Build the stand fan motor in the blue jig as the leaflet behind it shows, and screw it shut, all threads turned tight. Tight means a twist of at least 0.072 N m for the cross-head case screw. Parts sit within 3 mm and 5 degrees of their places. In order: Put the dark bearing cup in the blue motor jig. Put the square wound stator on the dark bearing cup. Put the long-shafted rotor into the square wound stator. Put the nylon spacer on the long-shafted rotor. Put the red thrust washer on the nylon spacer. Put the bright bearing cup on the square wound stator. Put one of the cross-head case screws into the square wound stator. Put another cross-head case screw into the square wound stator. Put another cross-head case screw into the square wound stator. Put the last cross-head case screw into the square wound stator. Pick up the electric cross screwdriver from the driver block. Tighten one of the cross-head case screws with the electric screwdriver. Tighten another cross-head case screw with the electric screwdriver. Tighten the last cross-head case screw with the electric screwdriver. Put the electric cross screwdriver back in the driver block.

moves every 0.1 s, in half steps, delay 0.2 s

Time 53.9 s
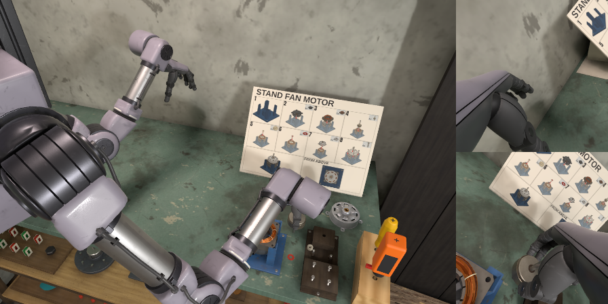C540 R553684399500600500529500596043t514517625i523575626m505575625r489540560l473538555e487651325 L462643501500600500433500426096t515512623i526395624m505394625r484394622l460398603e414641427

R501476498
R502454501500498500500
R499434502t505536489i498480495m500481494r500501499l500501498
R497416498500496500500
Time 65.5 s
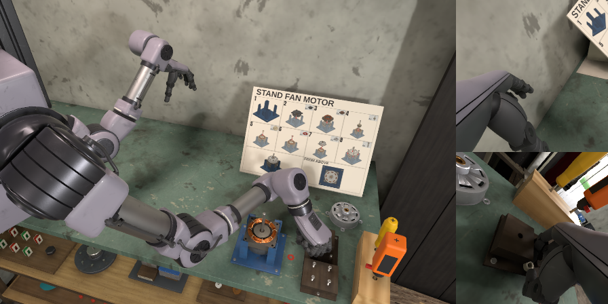C540 R562700382489598486580500440003t516533608i522557609m505544570r489540562l473538557e480651356 L462643501500600500433500426096t515512623i526395624m505394625r484394622l460398603e414641427

Rt501502499l500501498
Ri500498499r500501500
Rl500501500
R500498500m500500501
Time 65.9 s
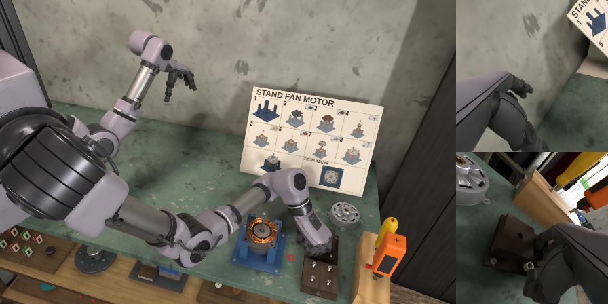C540 R562700382489598486580500440003t515533608i522557610m505544567r488541559l473538554e480651356 L462643501500600500433500426096t515512623i526395624m505394625r484394622l460398603e414641427

R500490500
R500478500500498500500
R500460500500492500500
R500448500500484500500
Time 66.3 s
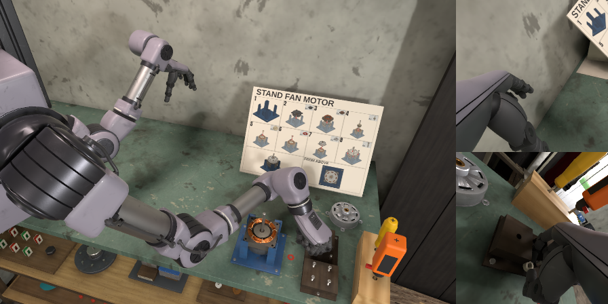C540 R562699382489598486580500440003t515533608i522557609m505544568r488542560l473539554e480651356 L462643501500600500433500426096t515512623i526395624m505394625r484394622l460398603e414641427

R497444501500474500500t500502500i500498499
R494450501498466499500i500498500
R493458500498464499500t500501500
R492460502500464500500t500502501i500499501m500500507r500499506l500499505
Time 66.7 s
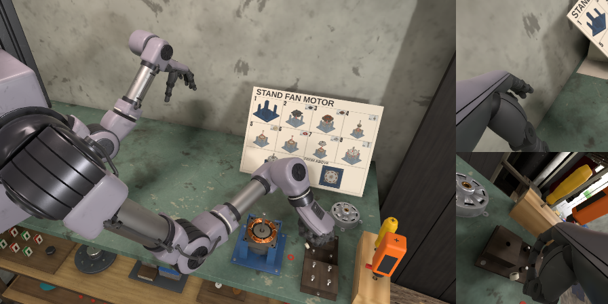C540 R562688382492599485588500453000t516535607i522555608m505544568r488542560l473539554e479652353 L462643501500600500433500426096t515512623i526395624m505394625r484394622l460398603e414641427

R489464502500464500500t500504501i500496501
R487466501500462500500t500504501r500499505
R486470500500464500500t500504500
R488480499500476500500t500504500i500498500
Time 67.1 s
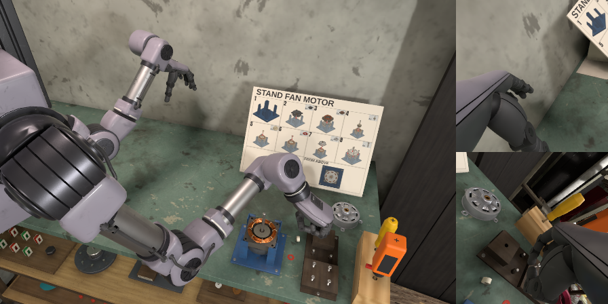C540 R560680383497598483598499479000t516537608i521552610m505543574r489540565l473538559e476655348 L462643501500600500433500426096t515512623i526395624m505394625r484394622l460398603e414641427

Rt500500499
R499500502502498501500t501502499i500496498m500500499r500500499l500500499
R502500501m500500497r500500497l500500498
R500500500500500500500l500500497
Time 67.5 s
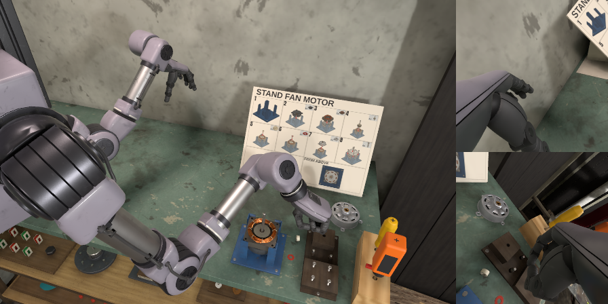C540 R558676383500598482600499493000t515539609i521551610m505544575r489540566l473538559e474656344 L462643501500600500433500426096t515512623i526395624m505394625r484394622l460398603e414641427

R500500500t500503499m500500497r500500497
Rm500500497r500501498l500500498
R501504503499494502500t500501499i500499499
R502512511498484506500t500496500i500506500m500500501r500500501l500500501
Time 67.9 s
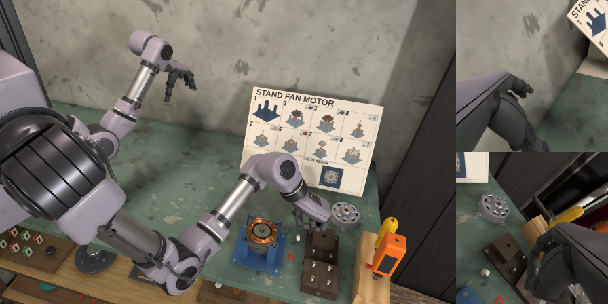C540 R558676383499598483600499494000t515540608i521550610m505544571r489540562l473538556e474656344 L462643501500600500433500426096t515512623i526395624m505394625r484394622l460398603e414641427

R503518514498476511500t500489501i501514500m500500504r500499504l500500503
R503520517498470511500t500488500i501515500m500500505r500499504l500500504
R503518517498466511500m500500503
R503518514498462511500
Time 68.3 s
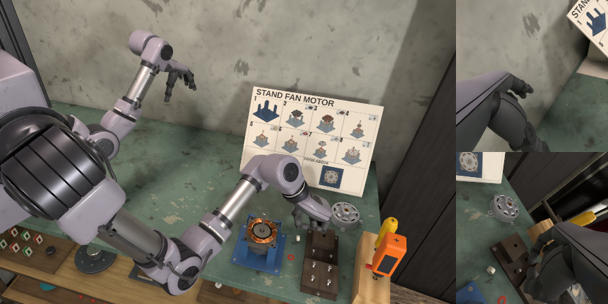C540 R558679385497598481600505507003t515533609i522558609m505544572r489540564l473538558e475656344 L462643501500600500433500426096t515512623i526395624m505394625r484394622l460398603e414641427

R504516512498462511500
R501516513499462509500
R501516513502462508500
R500516510502464508500
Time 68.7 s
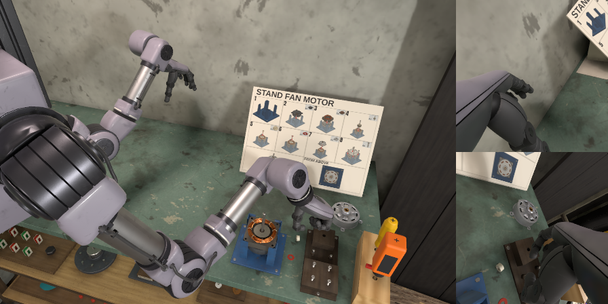C540 R559683388495597477593513534013t515527608i523566609m505544574r489540566l473538560e477655342 L462643501500600500433500426096t515512623i526395624m505394625r484394622l460398603e414641427

R500514510501464506500
R501514513504462505500
R502514511504462505500
R500514510505464503500
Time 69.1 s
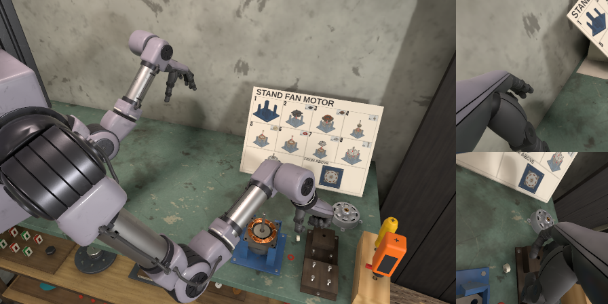C540 R559687391497597477577517561013t515527608i523566609m505544574r489540566l473538560e481654338 L462643501500600500433500426096t515512623i526395624m505394625r484394622l460398603e414641427

R500512510506464502500
R500514510506462502500
R502514511507462500500
R499516512509462497500
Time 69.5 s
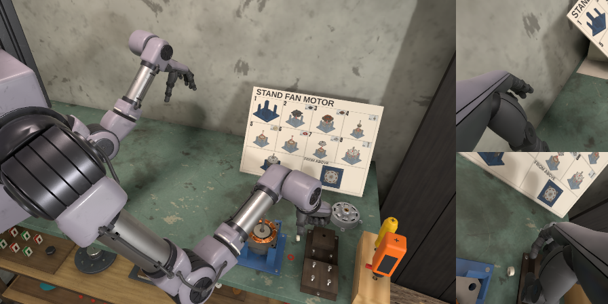C540 R559690393501598480557516581013t515527608i523566609m505544574r489540566l473538560e483653335 L462643501500600500433500426096t515512623i526395624m505394625r484394622l460398603e414641427

R499518512511464495500
R500518510512464496500
R500522507513466495500
R501528503514466493500
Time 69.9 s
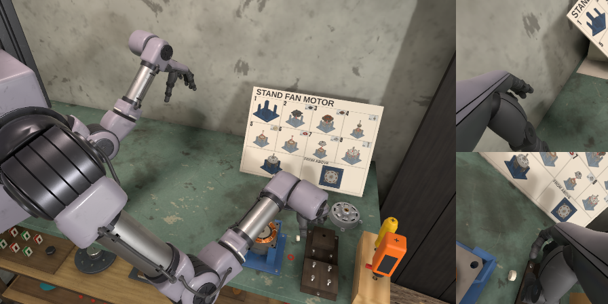C540 R560693396508599487536510593013t515527608i523566609m505544574r489540566l473538560e485653332 L462643501500600500433500426096t515512623i526395624m505394625r484394622l460398603e414641427

R499530502512472493500
R500528500507484497500
R496522499503494499500
R490510500
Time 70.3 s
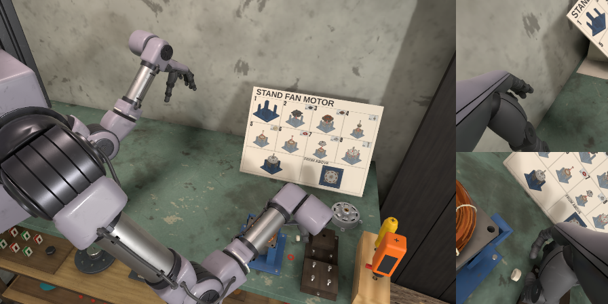C540 R560698397514599497514501599013t515527608i523566609m505544574r489540566l473538560e486652328 L462643501500600500433500426096t515512623i526395624m505394625r484394622l460398603e414641427

R484502502
R484500502
R486496500
R493484500
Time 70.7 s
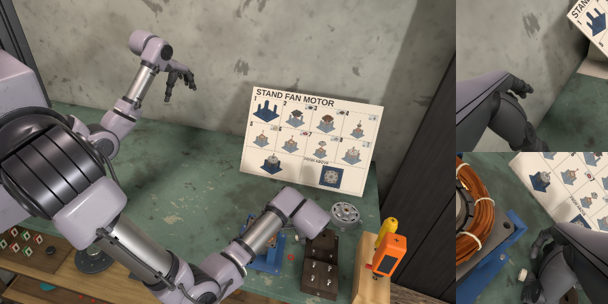C540 R557701397514599498513500599013t515527608i523566609m505544574r489540566l473538560e484653327 L462643501500600500433500426096t515512623i526395624m505394625r484394622l460398603e414641427

R496480495
R492482487
R486488481
R486494481
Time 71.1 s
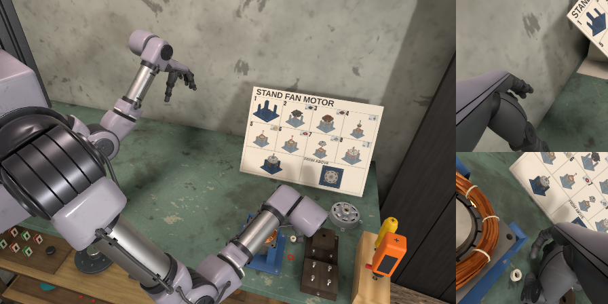C540 R556697396514599498513500599013t515527608i523566609m505544574r489540566l473538560e484653325 L462643501500600500433500426096t515512623i526395624m505394625r484394622l460398603e414641427

R490498486
hold
hold
R500500500
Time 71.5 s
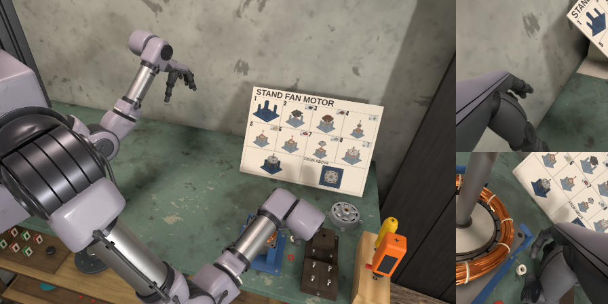C540 R553696393514599498513500599013t515527608i523566609m505544574r489540566l473538560e483653320 L462643501500600500433500426096t515512623i526395624m505394625r484394622l460398603e414641427

hold
R500504500
R501510498500502500500
R499516497500504500500
R498522499500504500500
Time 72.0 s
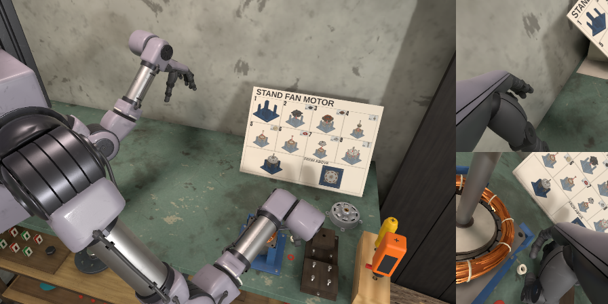C540 R553696393514599498513500599013t515527608i523566609m505544574r489540566l473538560e483653319 L462643501500600500433500426096t515512623i526395624m505394625r484394622l460398603e414641427

R500522500t501504500i500497500
R500516500500502500500t500506500i499495500
R500510500t500505500
Ri500495500
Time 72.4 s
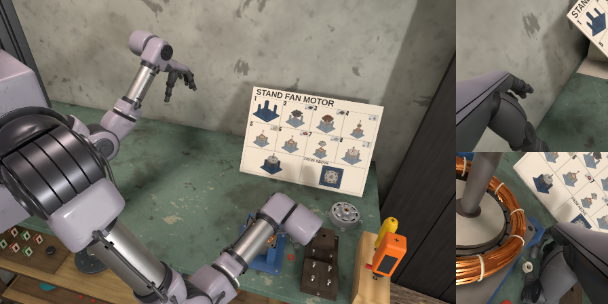C540 R553701393513599498515500599012t515527608i523565609m505544574r489540566l473538560e481654320 L462643501500600500433500426096t515512623i526395624m505394625r484394622l460398603e414641427

Rt500501500i499495500
Rt500501500
Rt500499499i500499499
Rt501502498i500498498m500500498r500500498l500500498
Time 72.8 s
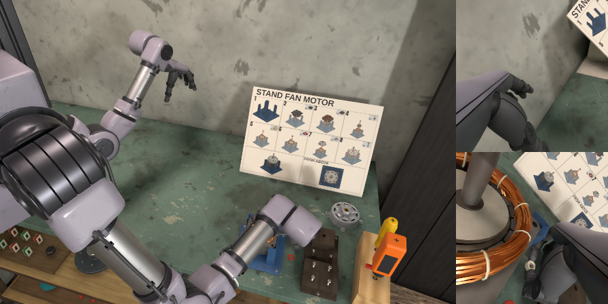C540 R553702393513599498516500599004t515532608i522559610m505544574r489540566l473538560e481654321 L462643501500600500433500426096t515512623i526395624m505394625r484394622l460398603e414641427

Rm500500497r500500497
Rt501505499i500496499m500500497l500500497
Rm500500497r500500497
Rm500500497r500500497l500500498
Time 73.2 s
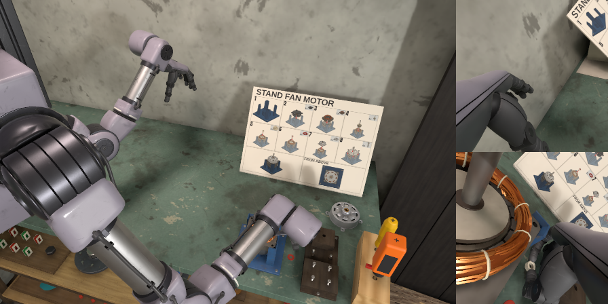C540 R553702393513599498516500599004t516532607i522558609m505544573r489540564l473538558e481654321 L462643501500600500433500426096t515512623i526395624m505394625r484394622l460398603e414641427

Ri500496498m500500497l500500498
Rm500500497r500500497l500500498
Rm500500497r500501498l500500498
hold
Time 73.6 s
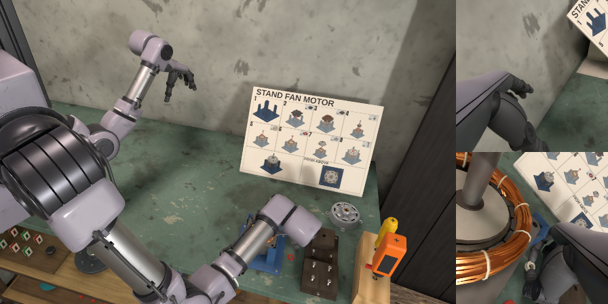C540 R553702393513599498516500599003t515533608i522558610m505544568r489540560l473538555e481654321 L462643501500600500433500426096t515512623i526395624m505394625r484394622l460398603e414641427

Rm500501498r500501499l500501498
R500494500
R500484500
R501468498m500500499r500501499l500501499
R501452498
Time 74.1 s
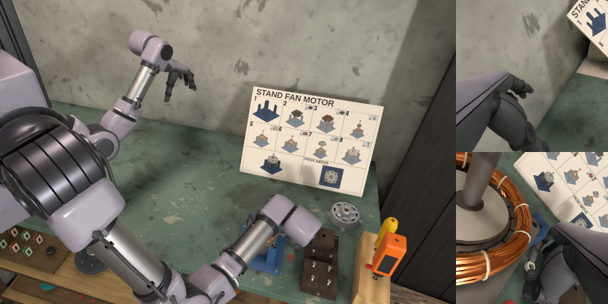C540 R553701393513599498516500599004t515533608i522558610m505545565r488541558l473539553e481654320 L462643501500600500433500426096t515512623i526395624m505394625r484394622l460398603e414641427

R500438500
R500434500
R500430500
R502432501
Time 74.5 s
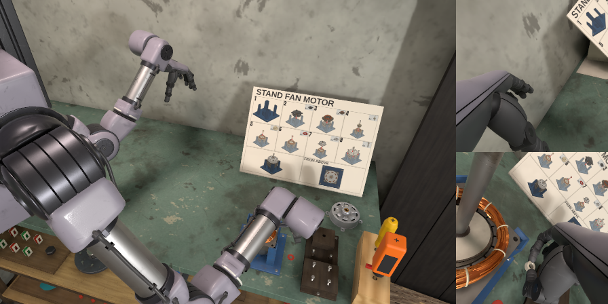C540 R553692392514599498516500599003t515533608i522558610m505544564r488542557l472540552e483652318 L462643501500600500433500426096t515512623i526395624m505394625r484394622l460398603e414641427

R500432500
R500432500
R488428497
R468422490
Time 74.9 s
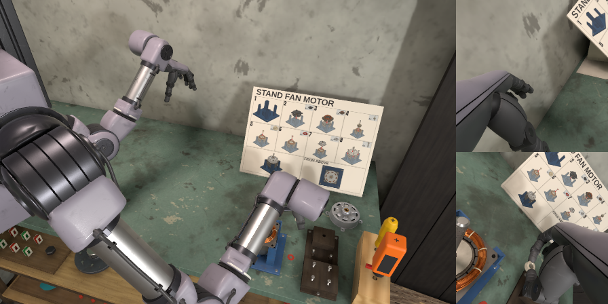C540 R553675392514599498516500599003t515533608i522558609m505544564r488542557l472540552e490648315 L462643501500600500433500426096t515512623i526395624m505394625r484394622l460398603e414641427

R442438482501500503500
R421464478
R413486475
R422496476
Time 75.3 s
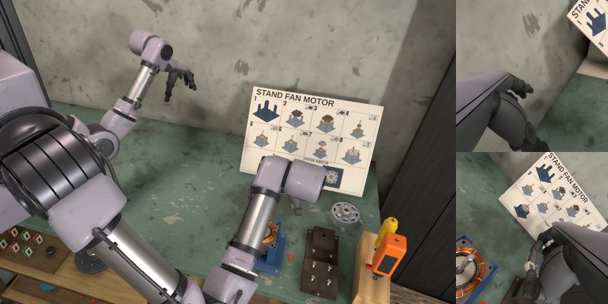C540 R546662391514599498516500599003t515533608i522558609m505544564r488542557l472540552e492645308 L463643501500600500433500426096t515512623i526395624m505394625r484394622l460398603e414641427

R442502482
R465508491
R482508495
R494504498
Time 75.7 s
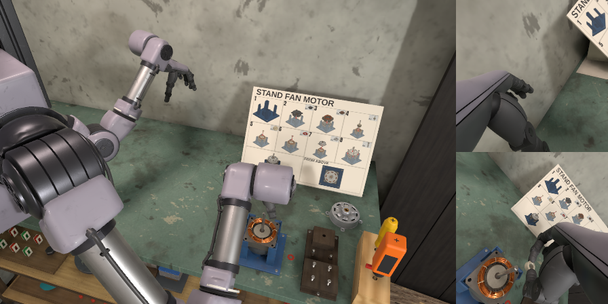C540 R530660386513599498516500599003t515533608i522558609m505544564r488542557l472540552e487644297 L462643501500600500433500426096t515512623i526395624m505394625r484394622l460398603e414641427

hold
hold
hold
R500506500499500497500
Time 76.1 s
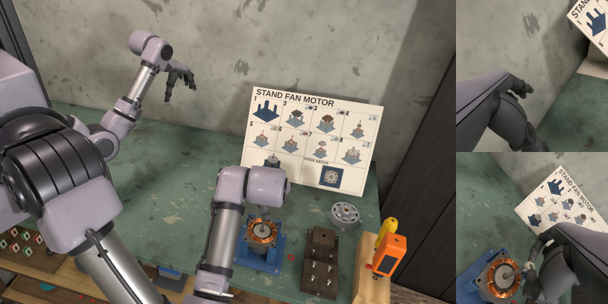C540 R528661385513599498516500599003t515533608i522558609m505544564r488542557l472540552e485644296 L462643501500600500433500426096t515512623i526395624m505394625r484394622l460398603e414641427

R500512500498500496500
R497516501498500496500
R500518500
R500522500
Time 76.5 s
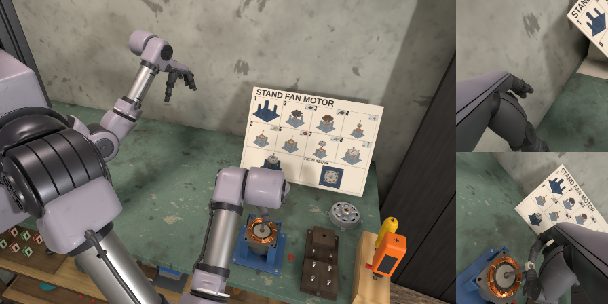C540 R528662385514599497516500599003t515533608i522558609m505544564r488542557l472540552e483646297 L462643501500600500433500426096t515512623i526395624m505394625r484394622l460398603e414641427

R500528500
R499536502
R500544500
R500546500
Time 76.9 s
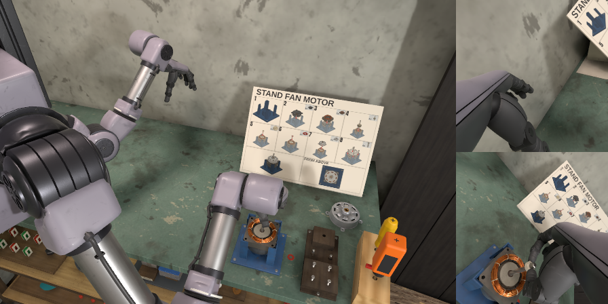C540 R528668385515599497516500599003t515533608i522558609m505544564r488542557l472540552e479649299 L462643501500600500433500426096t515512623i526395624m505394625r484394622l460398603e414641427

R500544500
R499536502t500502499i500497499m500500501r500500501
R500524500m500500502l500500501
R500512500r500499502
